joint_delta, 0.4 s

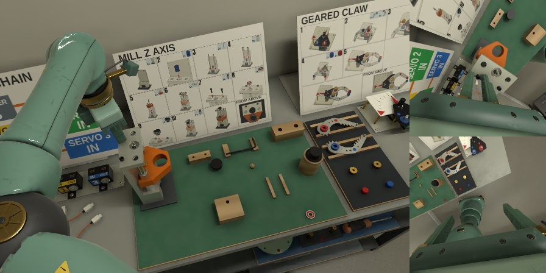R joints 140 42 -103 101 -99 124 -164, 423 -198 426, 0 0 -100, 0 -100 0, 110. L joints 123 63 -122 69 136 -103 156, 511 527 240, 1 0 -100, -85 -52 -1, 19. Torso joints 326. Base. Camera 137 304 737, 58 5 -82, -2 -100 -7

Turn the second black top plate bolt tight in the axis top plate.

L496500506500499497472481 B500500500
